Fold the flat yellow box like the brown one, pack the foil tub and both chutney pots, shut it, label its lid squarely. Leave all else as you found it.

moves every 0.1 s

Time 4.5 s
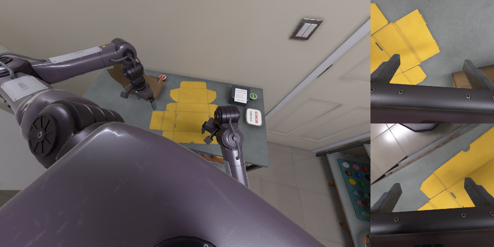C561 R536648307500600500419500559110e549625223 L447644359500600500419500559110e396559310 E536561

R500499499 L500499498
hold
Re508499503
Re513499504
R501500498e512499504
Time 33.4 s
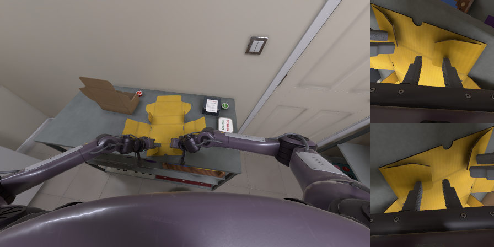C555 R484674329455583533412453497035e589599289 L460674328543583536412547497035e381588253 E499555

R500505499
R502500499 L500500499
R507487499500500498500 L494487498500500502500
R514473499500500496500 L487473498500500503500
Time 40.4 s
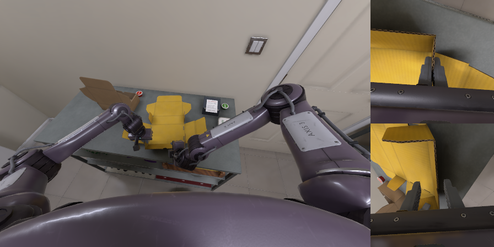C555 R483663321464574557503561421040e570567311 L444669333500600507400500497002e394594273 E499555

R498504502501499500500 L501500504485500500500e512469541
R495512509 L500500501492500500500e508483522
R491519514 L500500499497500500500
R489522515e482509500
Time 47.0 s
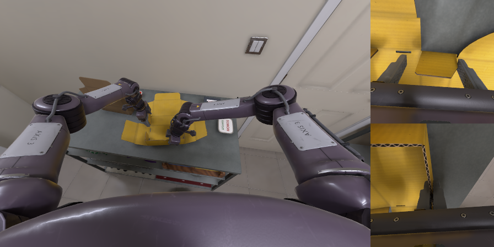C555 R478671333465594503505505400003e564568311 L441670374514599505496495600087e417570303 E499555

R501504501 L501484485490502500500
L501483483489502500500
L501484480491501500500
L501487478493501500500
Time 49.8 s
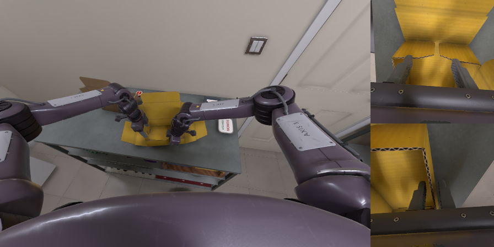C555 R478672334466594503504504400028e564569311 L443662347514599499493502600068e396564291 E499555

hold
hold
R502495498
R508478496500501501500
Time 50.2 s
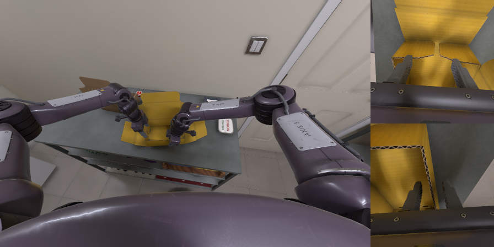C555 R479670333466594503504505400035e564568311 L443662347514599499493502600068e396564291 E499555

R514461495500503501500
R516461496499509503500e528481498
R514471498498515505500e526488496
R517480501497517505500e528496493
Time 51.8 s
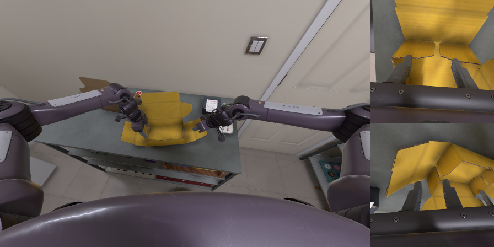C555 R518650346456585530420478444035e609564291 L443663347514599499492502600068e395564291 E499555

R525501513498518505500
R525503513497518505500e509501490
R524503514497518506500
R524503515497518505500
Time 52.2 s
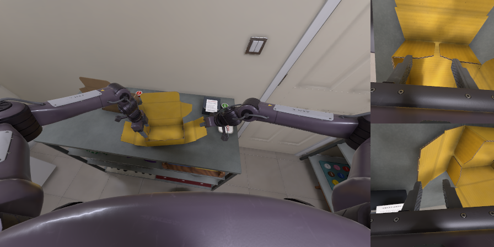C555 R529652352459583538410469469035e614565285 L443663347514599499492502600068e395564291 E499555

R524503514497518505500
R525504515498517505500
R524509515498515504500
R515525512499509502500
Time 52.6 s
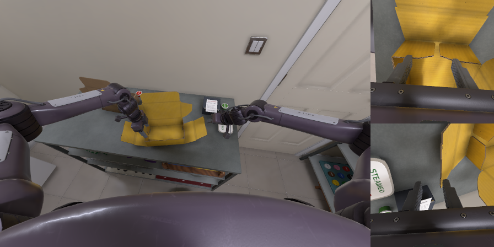C555 R539655359463582544408463492035e617567282 L443663347514599499492502600068e395564291 E499555

R505538507e488513511
R500528502500500500500e490510509
hold
hold
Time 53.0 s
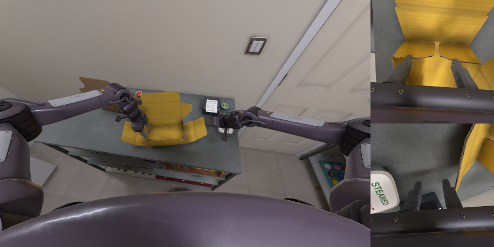C555 R540665360463582544408462493035e614571284 L443663347514599499492502600068e395564291 E499555

hold
R499500499
hold
R493500499 L499505498499500500492
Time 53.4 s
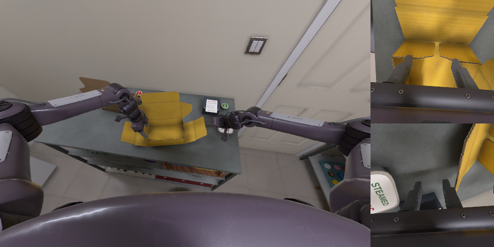C555 R539665361463582544408462493035e614571284 L443663347514599499492502600068e395564291 E499555

R483501500 L499505499
R478501500500500500522
R481499500500500501500
R479490498500499502500
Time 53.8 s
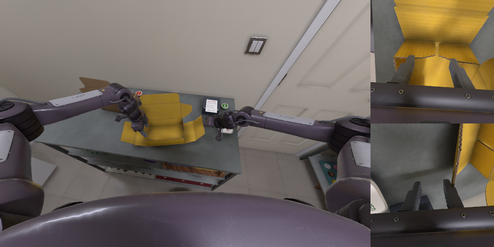C555 R532665361462581544408461493045e610573287 L443663347514599498492503600060e396564292 E499555

R468479496
R463476496500500499500e485495517
R463483496e481496519
R468489497500500498500
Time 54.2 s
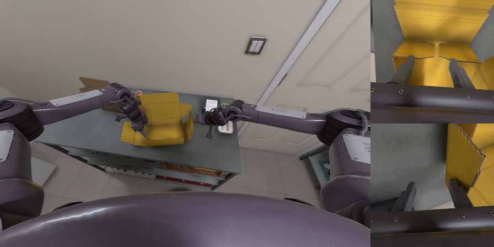C555 R518656359463582544408462493057e606572292 L443663347514599498492503600060e396564292 E499555

R472489497501500497500
R468491497501500495500
R458496496501500492500
R456502496501500490500e449502528
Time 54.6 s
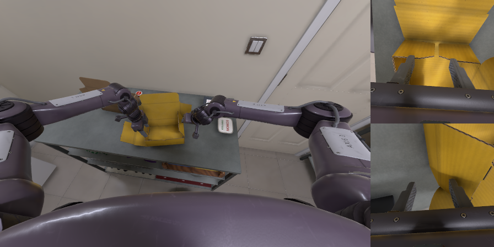C555 R502654358470584545405471492057e593573301 L443663347514599498492503600060e395564292 E499555

R464509496501500489500
R475513497501499489500
R485516497500499490500
R493518498500500491500
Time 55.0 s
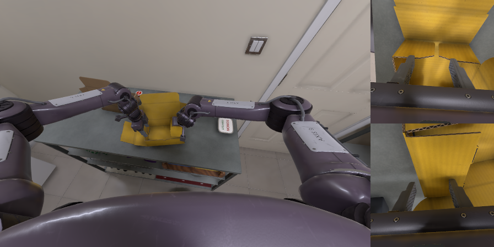C555 R492660357484587546401486491057e575574308 L443663347514599498492503600060e396564291 E499555

R497520499501500492500
R501520499501500493500
R504520499500500493500
R507519500500500493500e485505500
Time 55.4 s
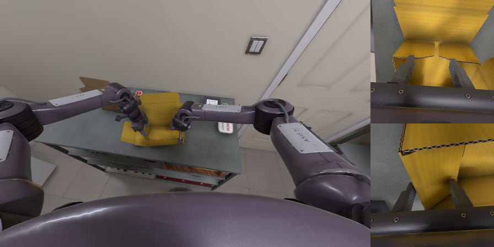C555 R493668357494588547400497491057e567578308 L443663347514599499492503600060e396564292 E499555

R509517500501500493500e486503500
R511516500501500494500
R512515500500500496500
R510511500
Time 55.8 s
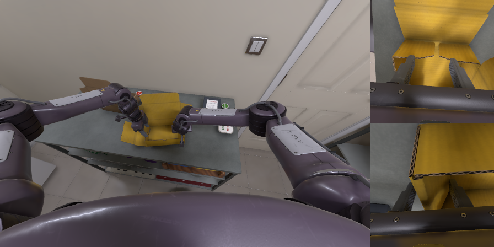C555 R497675358500588547400505491057e564580308 L443663347514599499492503600060e396564292 E499555

R506505500500500499500
hold
hold
R499500500
R498500501500500500460
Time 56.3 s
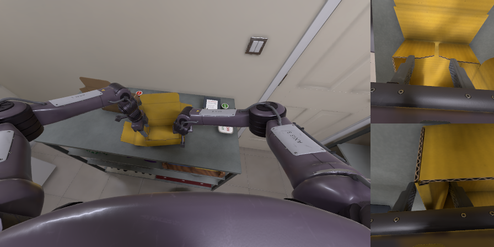C555 R497676358500588547401505491057e564580308 L443663347514599499492503600060e396564292 E499555

R499500501500500500460
R501500500500500500460
hold
hold
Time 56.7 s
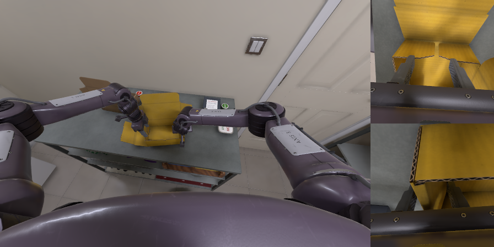C555 R497676358500588547401505491043e563581308 L443663347514599498492503600060e396564291 E499555

R502499500500501499460
R504499501500501499469
hold
L501504498500500500500
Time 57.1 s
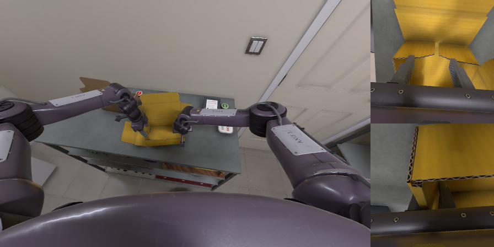C555 R496676358498588547400503491022e564580308 L443663348514599499492502600060e396564292 E499555

L501504498
hold
hold
hold
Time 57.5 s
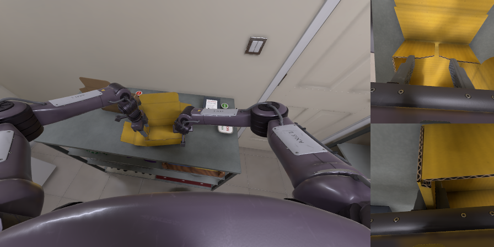C555 R497676358498588547400502491009e564580308 L443663348514599499492502600060e396564292 E499555

hold
R501506500501500494497
R503511500501500492500
R503513500501500492500
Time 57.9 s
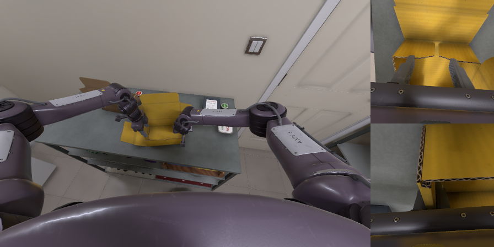C555 R497676359499588547401505490010e563580308 L443663348514599499492502600060e396564292 E499555

R502518500501501493506
R502522500500501495506
R502522499499501496506 L500505498
hold
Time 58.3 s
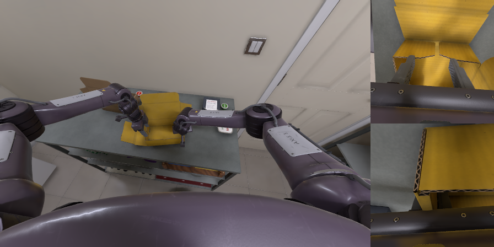C555 R497679360502588547401507490014e561582309 L443663349514599499492502600059e396565293 E499555

R502519500
hold
R501517500
R500510500502501500500
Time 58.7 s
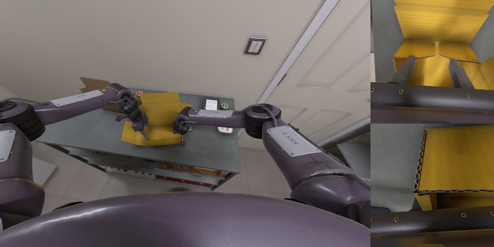C554 R497679360502589546401507490013e560582309 L443663349514599499492502600059e396565294 E499555

R499504500502501502500e502499501
R498502500
R498502501503499500506
hold
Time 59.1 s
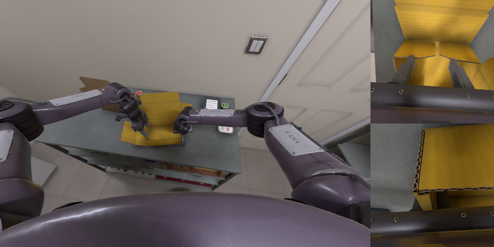C555 R497678359500589546401505491012e562581308 L443662348514599499492502600059e396564292 E499555

R499502500502499500500
hold
hold
hold
hold
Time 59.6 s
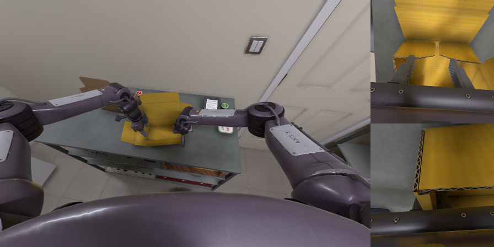C555 R497678359500589546400504491012e563581308 L443663348514599499492502600059e396564292 E499555

L495488499500498500500
L490474499500495499476
L488474500501489496500
L488485498501485494500
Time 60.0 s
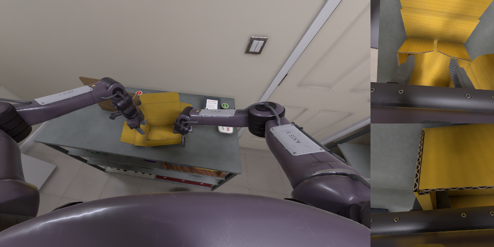C555 R497678358499589546401504490011e563580308 L440655347517599501483502599055e391561287 E499555

L487493497500483494500
L486496497500483494500
L486497497500483494500
L486498496500483495500
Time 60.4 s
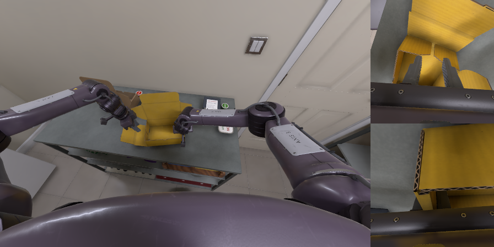C555 R497678358499589546401504490011e563580308 L433653346525597506459505591035e384562279 E499555

L486498497501484495500
L485499497501484494500
L485499497500483494500
L485498497500483494500
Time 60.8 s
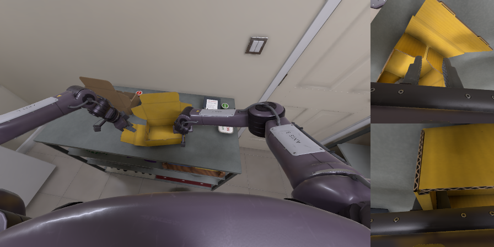C555 R498678359499589546401504490011e563580308 L427652345530594514438509578035e379563270 E499555

L485498497501483494500e491497482
L485499497501483494500
L485498498500483494500
L485499498500483494500
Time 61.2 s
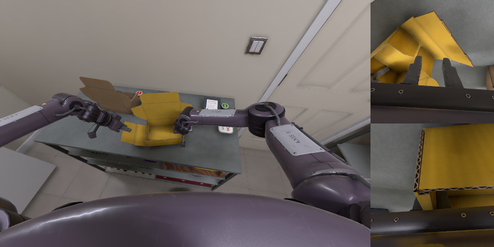C555 R498678359499589546401504490011e563581308 L420652344534591523421515559035e375562261 E499555

L484499500501483495500
L484500501501483495500
L484500502500484494500
L484500502500484494500
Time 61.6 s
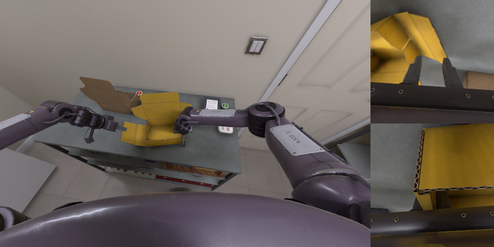C555 R498678359499589546401504490011e563581308 L412652345535588532410522537035e373561255 E499555

L484500503501483494500
L484500504501483494500
L484501503501483495500
L484502504501483495500
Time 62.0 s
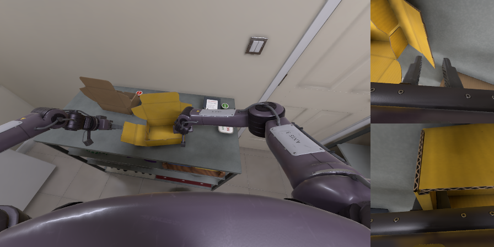C555 R498678359499589546401504490011e564581308 L405652347533585542405530513035e372561250 E499555

L485505504500483494500
L487509504500484494500
L494522503500489497500
L501533502501495499500
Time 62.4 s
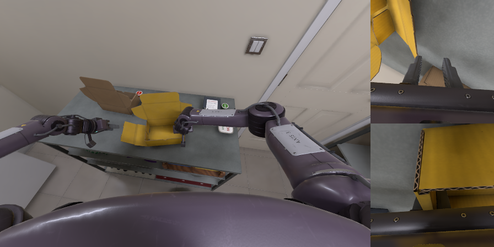C555 R498678359499589546401504490011e564581308 L399658349529582549407537492035e372562249 E499555

L503525501
hold
L501499499500500500500
hold
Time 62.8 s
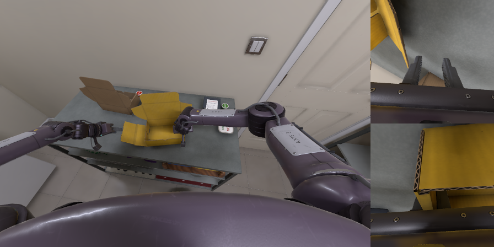C555 R498678359499589546401504490011e564581308 L400664349529582550408538491035e373565252 E499555

L503499499
L513500500
L523500500500499500522
L523499500500499499500
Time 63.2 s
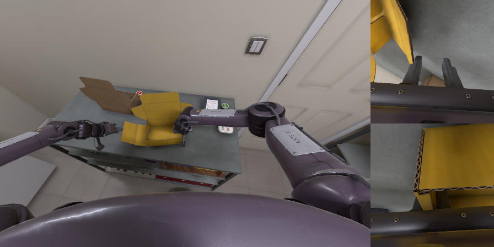C555 R498678359499589546401504490011e564581308 L405664349528582550408538491035e373565252 E499555

L519496500e501498505
L526487501500500499500
L535478502
L538481502500501501500
